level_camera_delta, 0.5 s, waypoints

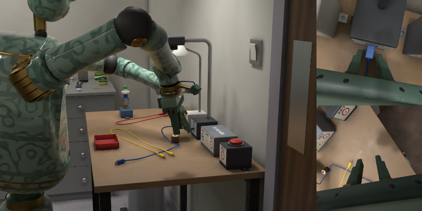R 59 359 1268, 17 98 14, -24 17 -96, 30. L 116 462 1630, 45 88 10, 20 1 -98, 33. Base. Camera 503, 0 22 98, 100 1 0

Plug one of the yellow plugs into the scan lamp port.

R500500500 L481466484500509500500 B500500500
